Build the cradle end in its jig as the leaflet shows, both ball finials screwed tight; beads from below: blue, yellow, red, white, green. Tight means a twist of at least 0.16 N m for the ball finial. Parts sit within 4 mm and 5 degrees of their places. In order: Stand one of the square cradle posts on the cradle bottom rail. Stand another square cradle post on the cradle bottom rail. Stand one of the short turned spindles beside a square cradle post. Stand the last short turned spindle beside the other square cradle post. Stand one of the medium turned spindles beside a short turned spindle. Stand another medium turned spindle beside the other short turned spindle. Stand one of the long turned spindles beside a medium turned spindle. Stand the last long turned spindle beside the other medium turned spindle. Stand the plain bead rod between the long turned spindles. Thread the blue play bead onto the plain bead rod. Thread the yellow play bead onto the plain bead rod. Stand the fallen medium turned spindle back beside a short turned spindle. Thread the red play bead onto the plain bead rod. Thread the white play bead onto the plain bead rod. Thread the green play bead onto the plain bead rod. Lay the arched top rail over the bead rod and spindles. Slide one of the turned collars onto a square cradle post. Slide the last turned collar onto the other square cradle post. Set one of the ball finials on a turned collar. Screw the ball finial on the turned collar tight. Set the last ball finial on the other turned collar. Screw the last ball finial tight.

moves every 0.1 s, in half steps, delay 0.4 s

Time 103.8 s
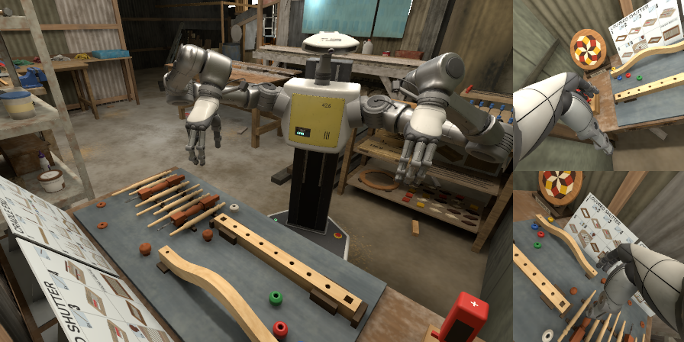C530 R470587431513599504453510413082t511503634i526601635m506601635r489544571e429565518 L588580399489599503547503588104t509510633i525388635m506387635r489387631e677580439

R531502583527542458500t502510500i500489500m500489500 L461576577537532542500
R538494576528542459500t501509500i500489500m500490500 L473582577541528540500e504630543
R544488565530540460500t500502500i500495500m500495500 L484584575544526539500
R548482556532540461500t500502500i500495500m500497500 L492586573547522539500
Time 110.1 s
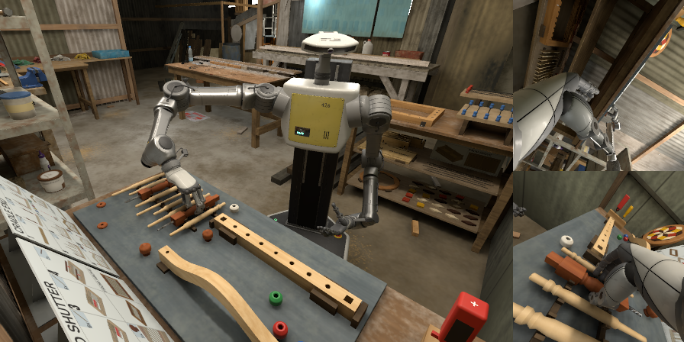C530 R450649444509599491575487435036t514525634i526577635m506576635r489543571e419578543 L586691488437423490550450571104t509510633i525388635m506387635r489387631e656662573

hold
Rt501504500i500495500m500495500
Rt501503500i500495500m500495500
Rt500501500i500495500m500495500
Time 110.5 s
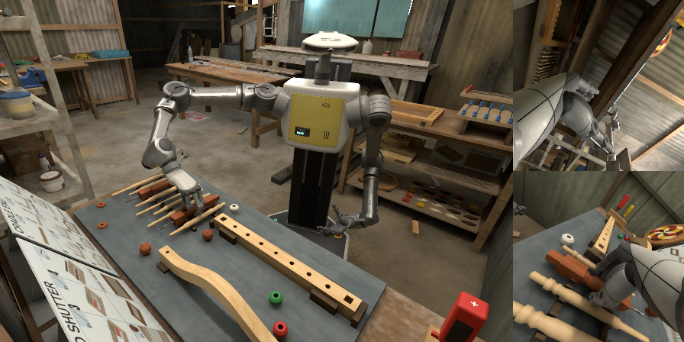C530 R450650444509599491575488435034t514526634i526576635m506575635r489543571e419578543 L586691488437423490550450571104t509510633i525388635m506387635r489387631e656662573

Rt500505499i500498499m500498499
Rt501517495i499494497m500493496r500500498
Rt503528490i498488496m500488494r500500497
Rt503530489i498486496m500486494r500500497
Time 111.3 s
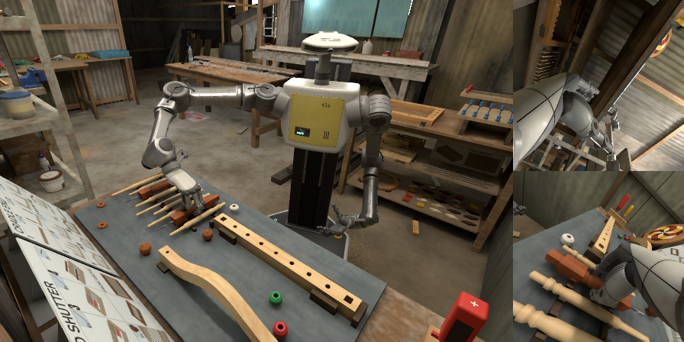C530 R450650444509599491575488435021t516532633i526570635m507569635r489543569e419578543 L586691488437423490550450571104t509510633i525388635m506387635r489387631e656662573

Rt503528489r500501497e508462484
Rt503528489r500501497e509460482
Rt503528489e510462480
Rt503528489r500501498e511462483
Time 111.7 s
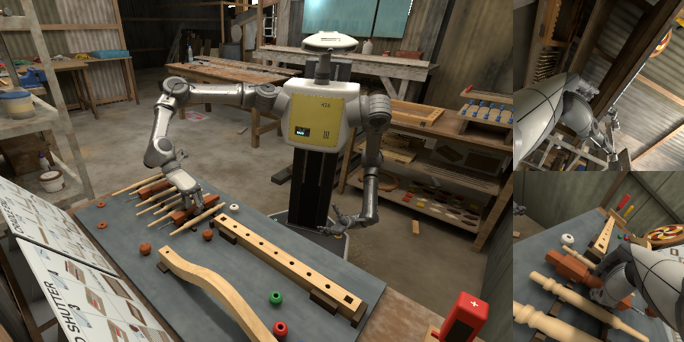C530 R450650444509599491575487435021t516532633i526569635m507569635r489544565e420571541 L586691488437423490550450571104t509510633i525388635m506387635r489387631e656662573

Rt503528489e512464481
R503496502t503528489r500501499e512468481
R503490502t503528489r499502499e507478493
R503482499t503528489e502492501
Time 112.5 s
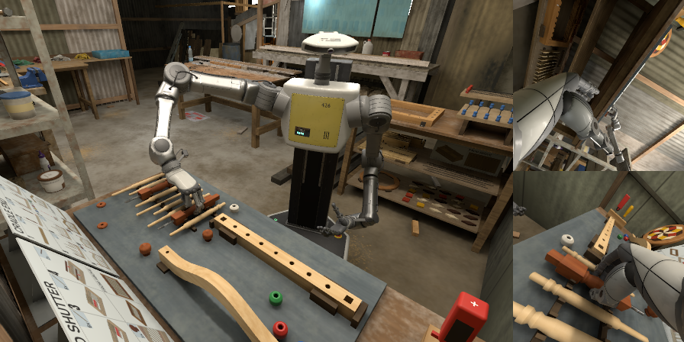C530 R450648444509599491575487435021t516532633i526569635m507569635r489547560e424558536 L586691488437423490550450571104t509510633i525388635m506387635r489387631e656662573

R530474471494506506500t503528489
R538482462493506507500t503528489
R548482454489504510500t503528489
R557480451485502512500t503528489
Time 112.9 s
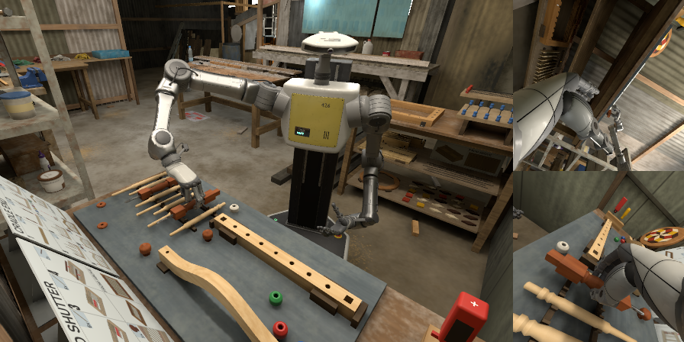C530 R452641442508599490574488434021t516532633i526569635m507569635r488547560e424554537 L586691488437423490550450571104t509510633i525388635m506387635r489387631e656662573

R564474446483500513500t503528489
R574472442482498514500t503528489
R580470439479496515500t503528489
R583468439478494517500t503528489
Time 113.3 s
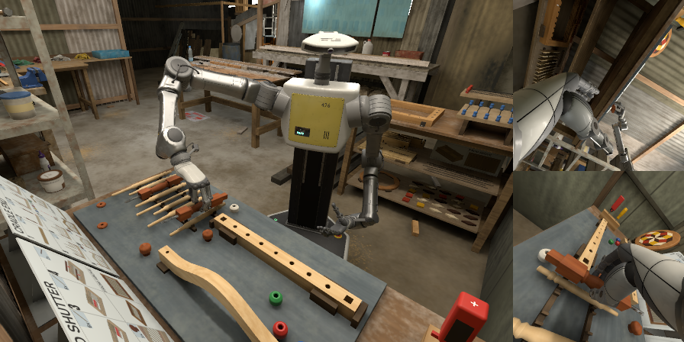C530 R462637432500598482572488432021t516532633i526569635m507569635r488547560e427551531 L586691488437423490550450571104t509510633i525388635m506387635r489387631e656662573

R585468440478494517500t503528489
R587468441478494517500t503528489
R587470441478494517500t503528490
R587470441478494517500t503528490
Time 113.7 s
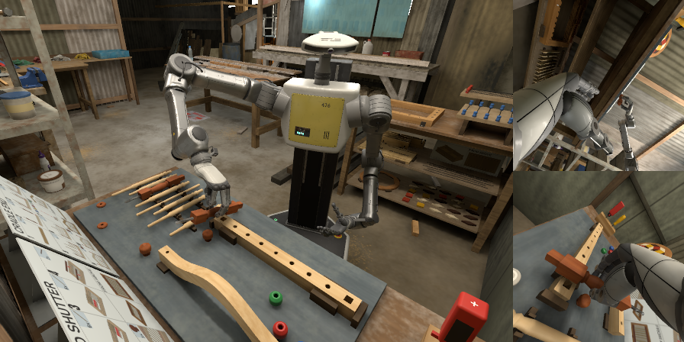C530 R478631417489594468576487436021t516532633i526569635m507569635r488547560e433547519 L586691488437423490550450571104t509510633i525388635m506387635r489387631e656662573

R588472442477494518500t503528489
R587474444477494518500t503528489
R588476446478494517500t503528489
R588476446478494517500t503528489
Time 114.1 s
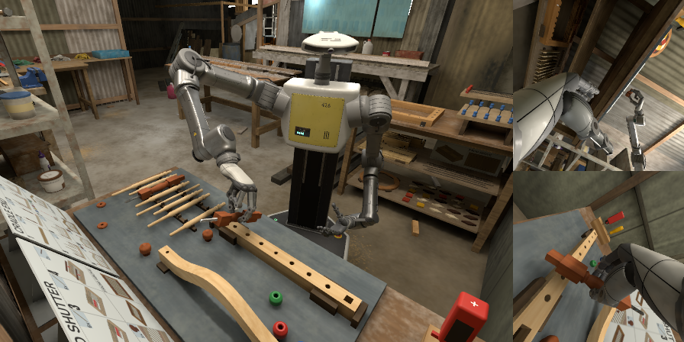C530 R496625403480586453580487442021t516532633i526569635m507569635r488547560e445541504 L586691488437423490550450571104t509510633i525388635m506387635r489387631e656662573

R589476445478494517500t503528490
R588478446478494517500t503528490
R587478448477494518500t503528490
R586482450477494518500t503528489e594502455
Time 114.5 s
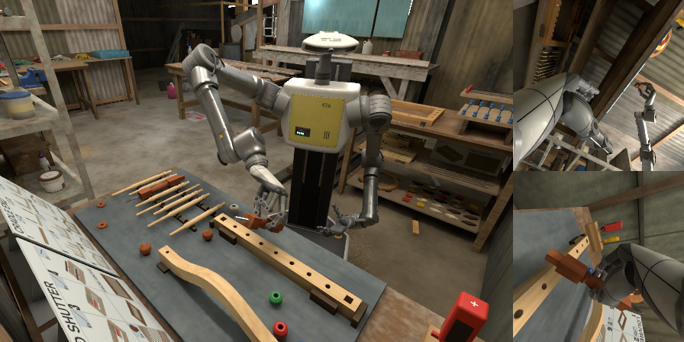C530 R515619390471574439584489447021t516532633i526569635m507569635r488547560e462537491 L586691488437423490550450571104t509510633i525388635m506387635r489387631e656662573

R581486454477496518500t503528489e595504461
R573490459477498518500t503528489e582518464
R564494462475502517500t503528490e564536465
R553502465474504519500t503528490e552550466
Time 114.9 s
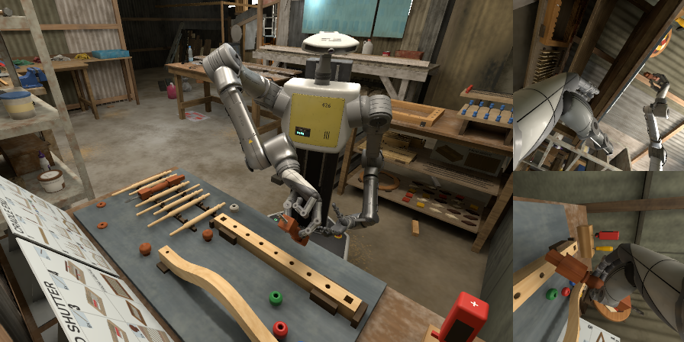C530 R534615377466558426588492453021t516532633i526569635m507569635r488547560e482536480 L586691488437423490550450571104t509510633i525388635m506387635r489387631e656662573

R543510468473506521500t503528490e552558466
R540514471473510521500t503528489e552564469
R539516472471510520500t503528489e551574471
R539518472471510520500t503528489e549584474
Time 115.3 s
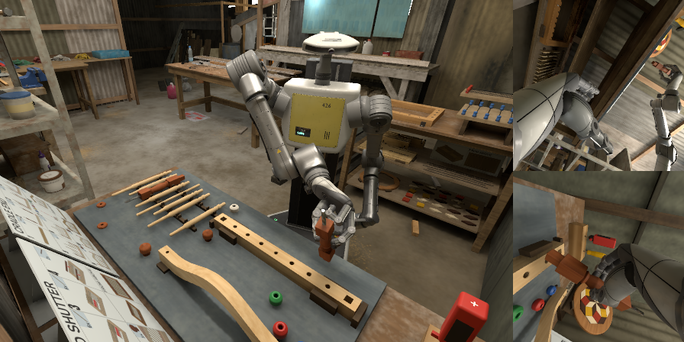C530 R548613368458539418588496453021t516532633i526569635m507569635r488547560e498542472 L586691488437423490550450571104t509510633i525388635m506387635r489387631e656662573

R536518476475508517500t503528490e544586478
R530518479479508515500t503528490e537580486
R518512486485506512500t503528490m499485493e524562492
R510506495491502506500t503528490e510542495
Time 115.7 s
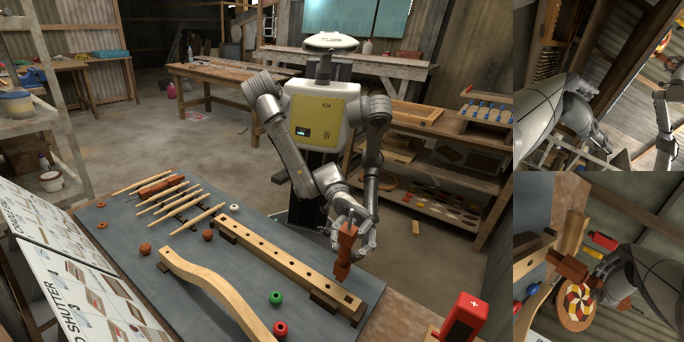C530 R557616361448515416585499447021t516532633i526569635m507569635r488547560e509557466 L586691488437423490550450571104t509510633i525388635m506387635r489387631e656662573

R503500499495500504500t503528490
Rt503528489
Rt503528489
Rt503528489
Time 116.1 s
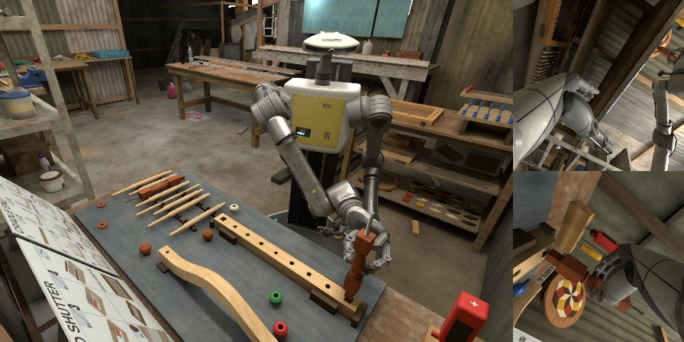C530 R562618357444501417583500444021t516532634i526569635m507569635r488547560e515569464 L586691488437423490550450570104t509510633i525388635m506387635r489387631e656662574

Rt503528490
Rt503528490
Rt503528490
Rt503528489
Rt503528489
Rt503528489
R498498503t503528490
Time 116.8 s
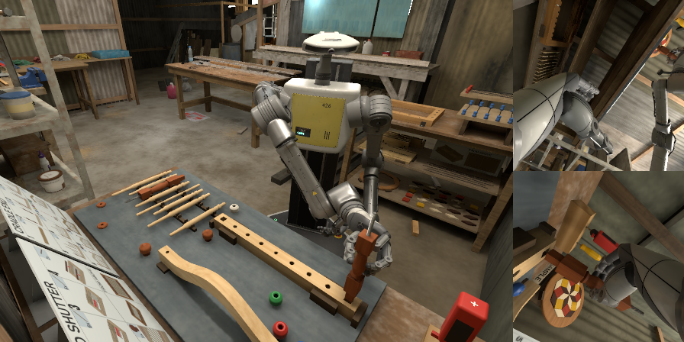C530 R562618357444500417583501444021t516532633i526569635m507569635r488547560e515570464 L586691488437423490550450571104t509510633i525388635m506387635r489387631e656662573

R495498504t503528490
Rt503528490
R498496503t503528490
Rt503528489
Rt504528489
Rt504528489
R498498503499496497500t504528490e489510498
R496502502499494497500t504528490e479516499
R496504502t504528490e481520500
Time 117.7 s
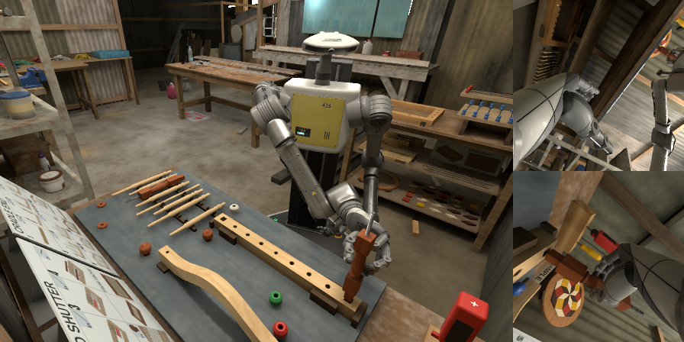C530 R561618357444500417583501444021t516532633i526569635m507569635r488547560e514570464 L586691488437423490550450571104t509510633i525388635m506387635r489387631e656662573

R499506502500496500500t504528490e484524499
R499506502t504528490e488520500
R499506502t504528489e491522499
R499508502t504528489e496524500
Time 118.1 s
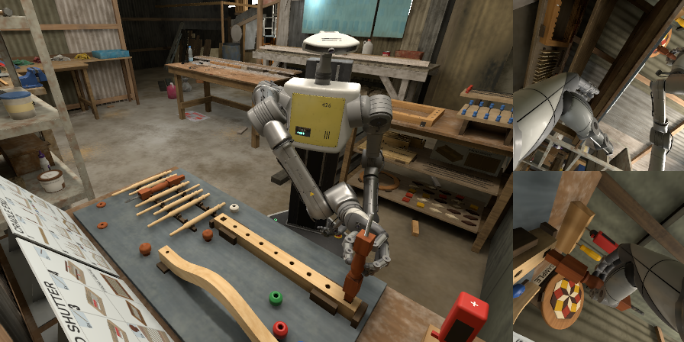C530 R561619357446500416584500446021t516532634i526569635m507569635r488547560e511572464 L586691488437423490550450571104t509510633i525388635m506387635r489387631e656662573

R499508502t504528489e496522500
R498510503t504528490
R498506503t504528490
R501506503t504528490
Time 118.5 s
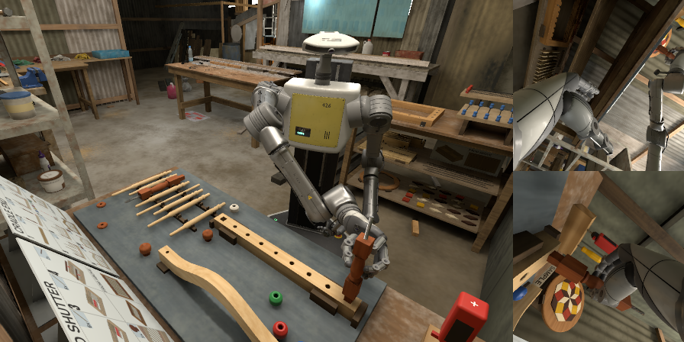C530 R561621357447500415585500447021t516532633i526569635m507569635r488547560e509577464 L586691488437423490550450571104t509510633i525388635m506387635r489387631e656662573

R501510503t504528490
R498510503t504528490
R498508503t504528489
R499506502t504528489
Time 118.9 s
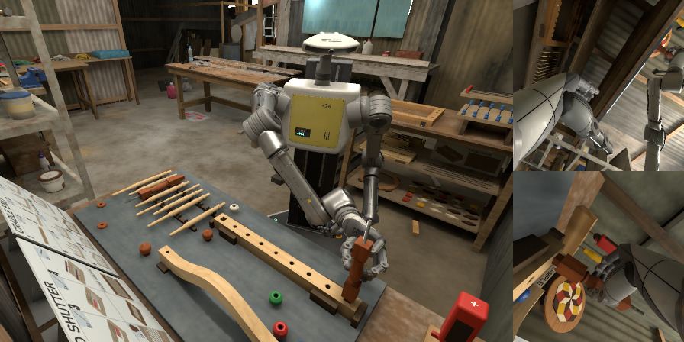C530 R561624357447500415585500447021t516532634i526569635m507569635r488547560e509580464 L586691488437423490550450570104t509510633i525388635m506387635r489387631e656662574

R499504502t504528490
Rt504528490
Rt504528490
Rt504528490
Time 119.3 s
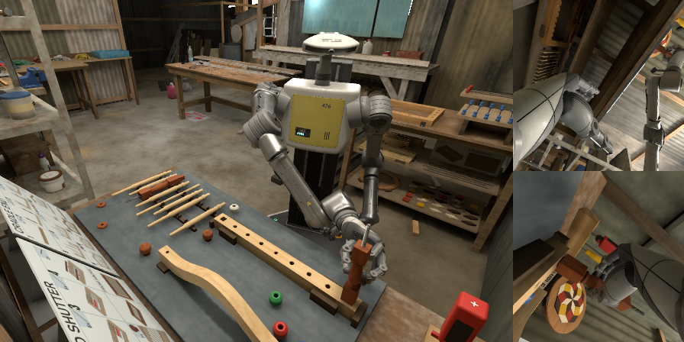C530 R561626357447500415585500447021t516532633i526569635m507569635r488547560e509582464 L586691488437423490550450571104t509510633i525388635m506387635r489387631e656662574

Rt504528490
Rt502516496i499492498m499491497
Rt500502500i500499500m500499500
Rt500499500i500501500m500501500
hold
Rt500500499i500501499m500501499
Ri500501500
Rt499496500i500505500m500504500
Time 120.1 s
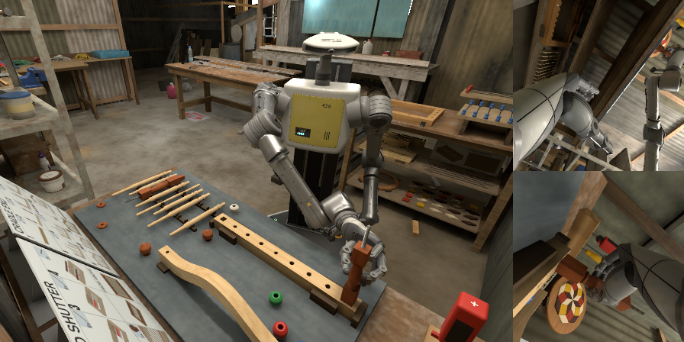C530 R561627357447500415585500447024t515530634i526570635m507570636r488547560e509582464 L586691488437423490550450571104t509510633i525388635m506387635r489387631e656662574

Rt499493500i500507500m500507500r500498505
Ri500505500m500506500r500499505
Rt500497500m500503500r500499506
R501496506i499500500r501499505
R506496513r501499505
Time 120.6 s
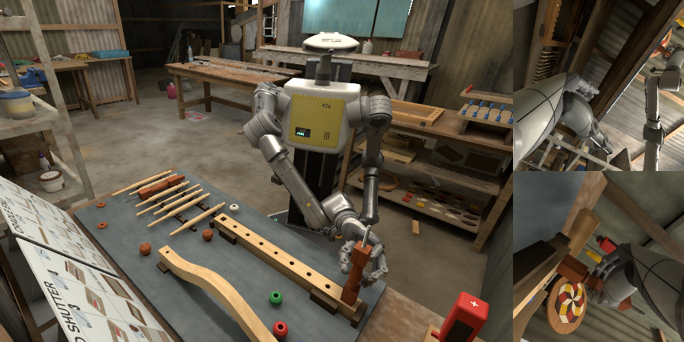C530 R561627357447500415585500447033t515526634i526576635m507575635r488546561e509582464 L586691488437423490550450571104t509510633i525388635m506387635r489387631e656662574

R512498526r500498504
R517498541e501486498
R505496553502500497500r500499501
R479498560508502491500
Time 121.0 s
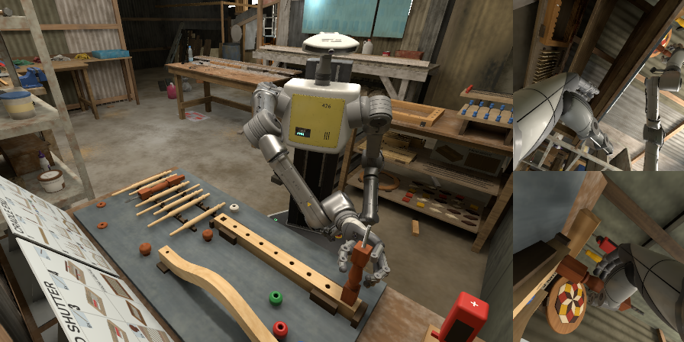C530 R562627358447500415585500447039t514523634i525578635m507578635r489545569e509582464 L586691488437423490550450571104t509510633i525388635m506387635r489387631e656662574

R448500564513502487500t500501500i500499500m500499500e428472509
R424500565516500486500t500506500i500498500m499497500e407466517
R411500567520500484500t500500501i500500501m500499500e397466525
R406502566521500482500t500502500i500499500m500498500e391468535
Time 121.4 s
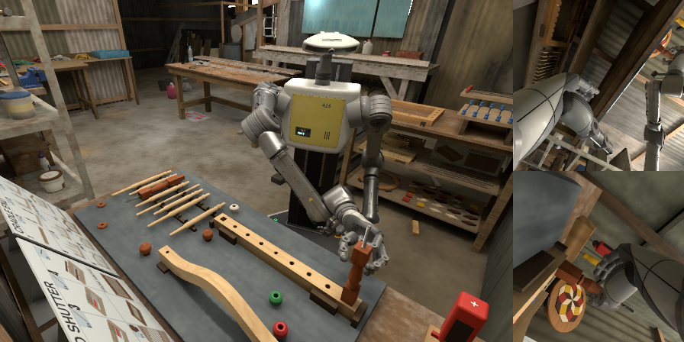C530 R562627368447505415585498447039t514523634i525578635m507578635r489543571e504577464 L586691488437423490550450571104t509510633i525388635m506387635r489387631e656662573

R406502566519500481500t500498500m500501500e396474541
R406502566519502481500e395474550
R406502566520502484500e401476556
R406502566520500484500i500501500e399478567
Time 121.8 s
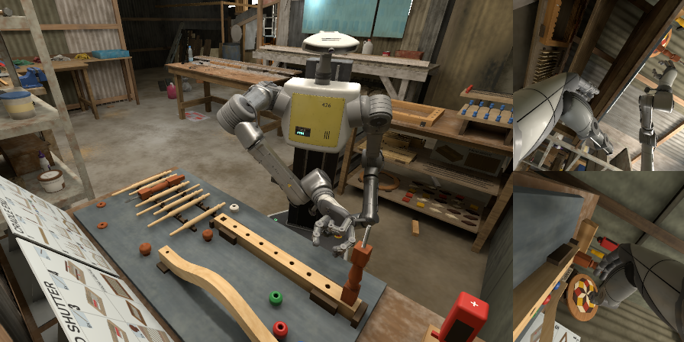C530 R545628383449522417585496447035t514525634i525577636m507576635r489543571e482569470 L586691488437423490550450571104t509510633i525388635m506387635r489387631e656662573

R406500566521500482500e404480574
R406502566521500482500e405482584
R408502565521500482500e409486592
R408504565521500482500e418488597
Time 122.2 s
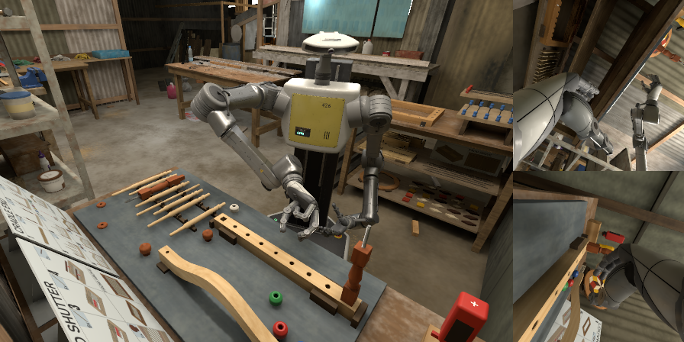C530 R525629397454540421584492447036t514525634i525576635m507577635r489543571e459564482 L586691488437423490550450571104t509510633i525388635m506387635r489387631e656662573

R406504566521502482500e423486605
R406502564521502482500e432490608
R406502564521500482500e441492614
R406504566521500482500e447492618
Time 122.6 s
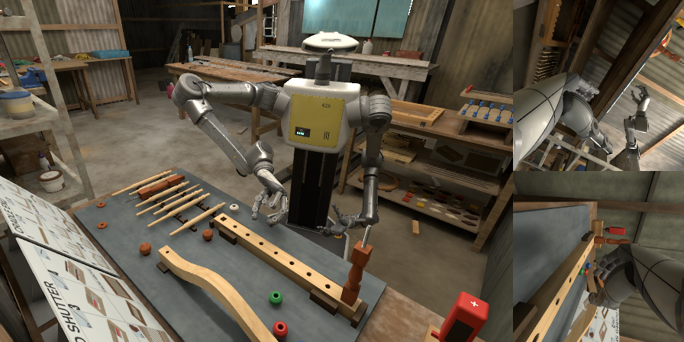C530 R505631412461557428583489446036t514524634i525577635m507577635r489543571e440561502 L586691488437423490550450571104t509510633i525388635m506387635r489387631e656662573

R406504566521500482500e457494617
R408504565521500482500e469496610
R406504564521500482500e478496607
R406504564521500482500e486496598
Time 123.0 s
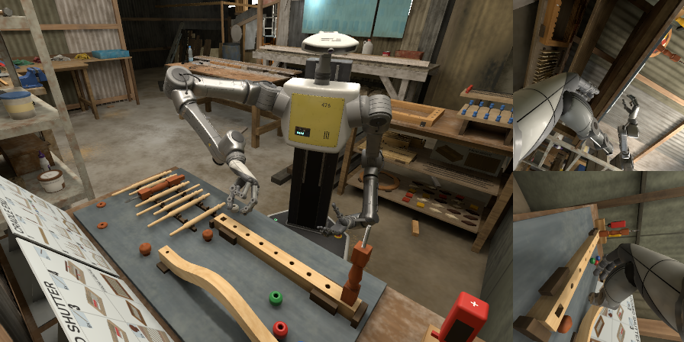C530 R485632426469572437581486443036t514524634i525577635m507577635r489543571e426559527 L586691488437423490550450571104t509510633i525388635m506387635r489387631e656662573

R406504564521500482500e491492589
R408504565521500482500e498490574
R408506565521500482500e502492565
R409504563521500482500
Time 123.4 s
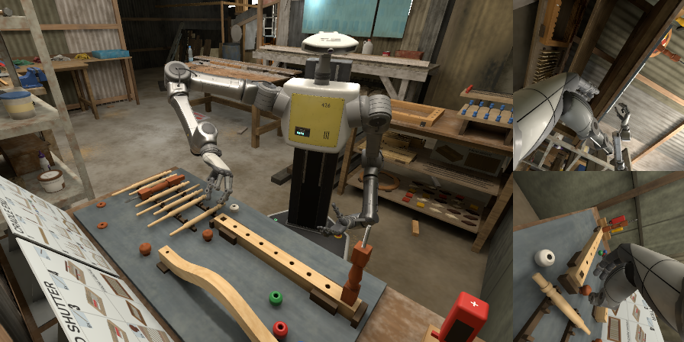C530 R465634441480583449579484441036t514524634i525577635m507577635r489543571e421558551 L586691488437423490550450571104t509510633i525388635m506387635r489387631e656662573

R406506564521500482500
R405506565520500484500
R406504564521500485500
R408506565522500483500
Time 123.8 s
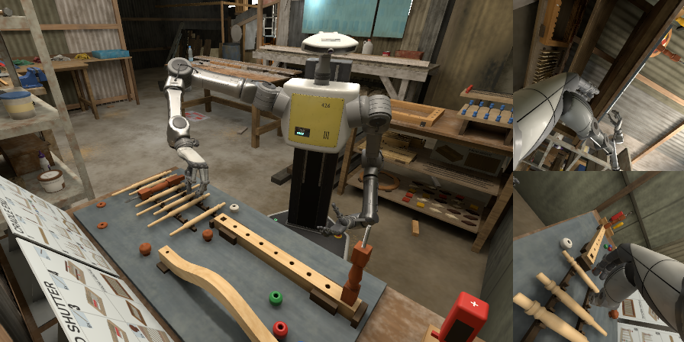C530 R446635455492592461577481439036t514524634i525577635m507577635r489543571e421557565 L586691488437423490550450571104t509510633i525388635m506387635r489387631e656662573

R411506562521500482500
R415504560520500484500
R430504548516500489500e498502485
R453502534511500493500e496504483
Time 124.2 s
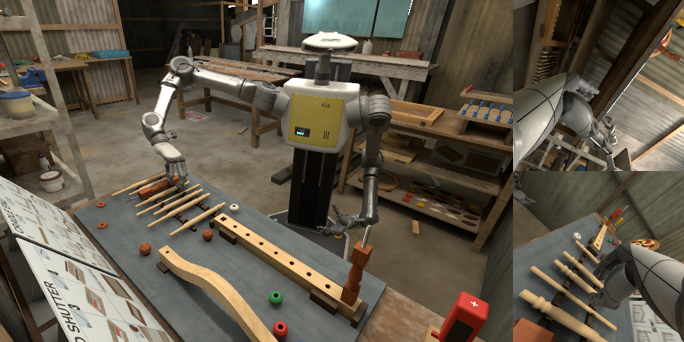C530 R426636470504597475575480437036t514524634i525577635m507577635r489543571e422557571 L586691488437423490550450571104t509510633i525388635m506387635r489387631e656662573

R474500519508500495500e497506489
Re499504494
hold
hold
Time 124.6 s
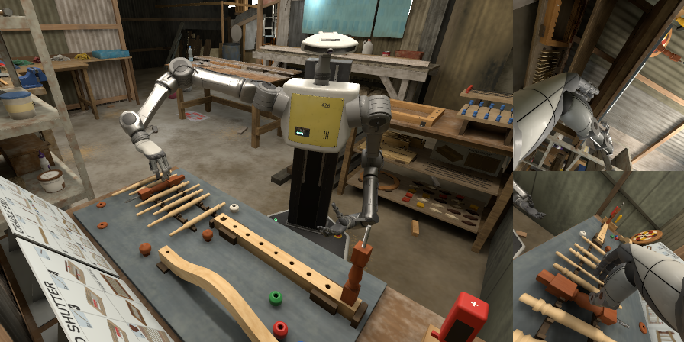C530 R411637480514598485573479435036t514524634i525577635m507577635r489543571e421558569 L586691488437423490550450571104t509510633i525388635m506387635r489387631e656662573

hold
hold
hold
hold
R503498499
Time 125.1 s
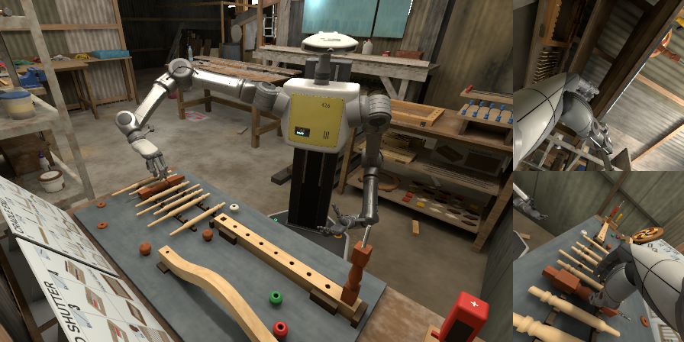C530 R410638481515598487573480435036t514524634i525577635m507577635r489543571e421559569 L586691488437423490550450571104t509510633i525388635m506387635r489387631e656662573

R506498499
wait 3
R500504500
R499512497502500501500
R500524496
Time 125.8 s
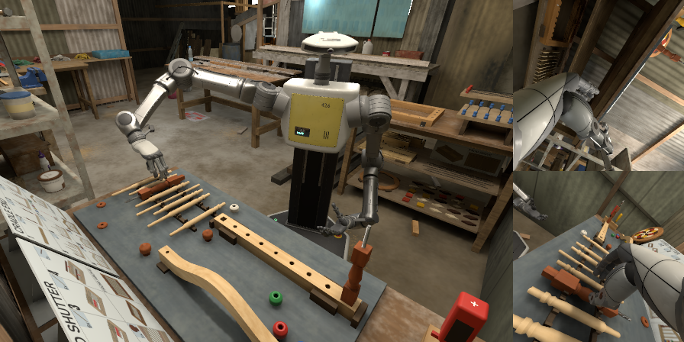C530 R410638481515598487573480435036t514524634i525577635m507577635r489543571e421559569 L586691488437423490550450571104t509510633i525388635m506387635r489387631e656662573

R500532496501498503500
R499534497
R500530500
R502522501
R503514502
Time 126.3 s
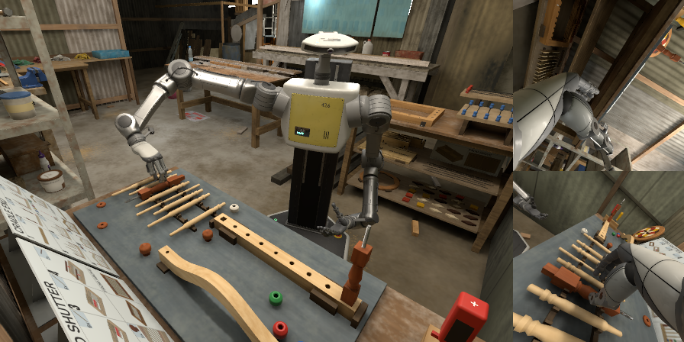C530 R410642480515598488573481435036t514524634i525577635m507577635r489543571e420561566 L586691488437423490550450571104t509510633i525388635m506387635r489387631e656662573

R502506501
R502500501
hold
Rt500501500i500499500m500499500
